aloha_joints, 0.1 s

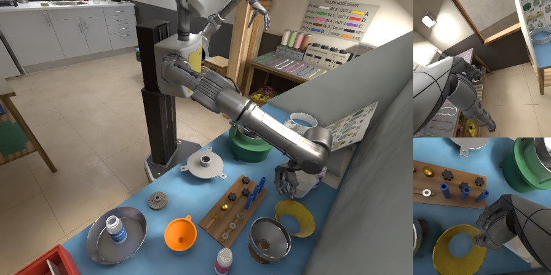R joints 90 69 -117 50 -49 77 40, 670 -545 879, 31 -40 -87, -54 68 -50, 21, tips 15 32 135, 26 69 136, 6 69 135, -11 44 71. L joints -28 93 76 115 102 -98 25, 385 554 1197, 0 0 -100, -100 0 0, 104, tips 9 10 133, 25 -112 135, 7 -113 135, -11 -113 131. Torso joints 613. Base. Camera 473 -1026 1464, -18 74 -65, 95 29 7
[-0.486, 1.623, 1.334, 2.012, 1.788, -1.711, 0.428, 1.00, 0.009, 0.010, 0.133, 0.025, -0.112, 0.135, 0.007, -0.113, 0.135, -0.011, -0.113, 0.131, 1.575, 1.198, -2.050, 0.873, -0.856, 1.348, 0.694, 0.21, 0.015, 0.032, 0.135, 0.026, 0.069, 0.136, 0.006, 0.069, 0.135, -0.011, 0.044, 0.071, 0.613, 0.000, 0.000, 0.000]

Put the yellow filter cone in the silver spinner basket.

[-0.486, 1.624, 1.334, 2.012, 1.788, -1.711, 0.429, 1.00, 0.009, 0.010, 0.133, 0.025, -0.112, 0.135, 0.007, -0.113, 0.135, -0.011, -0.113, 0.131, 1.559, 1.198, -2.045, 0.876, -0.852, 1.334, 0.690, 0.20, 0.016, 0.032, 0.135, 0.026, 0.069, 0.136, 0.006, 0.069, 0.135, -0.011, 0.044, 0.071, 0.613, 0.000, 0.000, 0.000]
